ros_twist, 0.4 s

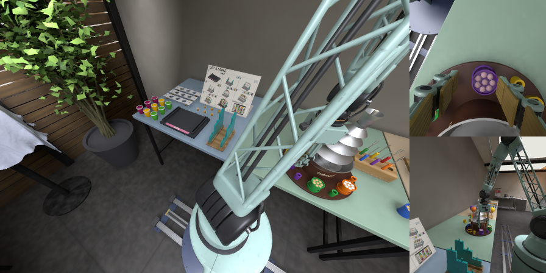R -169 -434 876, 0 -1 -100, 37 -93 1, 68. Base. Camera 21 142 1443, 35 -59 -73, -86 -51 0

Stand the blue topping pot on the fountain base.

twist: {linear: {x: -0.091, y: 0.149, z: 0.132}, angular: {x: 0.01, y: 0.00, z: -0.39}}
gripper: {position: 0.068}
cmd_vel: {linear: {x: 0.000, y: 0.000}, angular: {z: 0.000}}
